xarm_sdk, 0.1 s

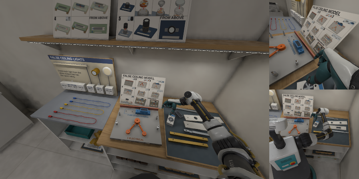R 482 -437 894, -10 45 -89, 98 22 0, 47, tips 15 4 124, 15 89 126, 6 44 74, -10 40 66, -21 39 59. Base. Camera 92 -33 1469, 77 -25 -59, -30 -95 1
arm.set_servo_cartesian([481.5, -437.1, 894.4, -180.0, -27.4, 102.5])
arm.set_gripper_position(415)
arm.move_thumb(15.3, 4.5, 124.4)
arm.move_index(15.2, 89.0, 125.7)
arm.move_middle(6.0, 43.8, 74.1)
arm.move_ring(-9.9, 40.2, 65.9)
arm.move_little(-21.0, 39.4, 59.3)
base.move(0.0, 0.0, 0.0)

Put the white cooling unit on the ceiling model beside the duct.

arm.set_servo_cartesian([469.3, -444.2, 893.5, -180.1, -26.8, 110.1])
arm.set_gripper_position(371)
arm.move_thumb(15.2, 7.8, 124.4)
arm.move_index(15.2, 86.0, 125.7)
arm.move_middle(6.0, 43.8, 74.2)
arm.move_ring(-10.0, 40.1, 65.7)
arm.move_little(-21.2, 39.5, 58.7)
base.move(0.0, -0.3, 0.0)
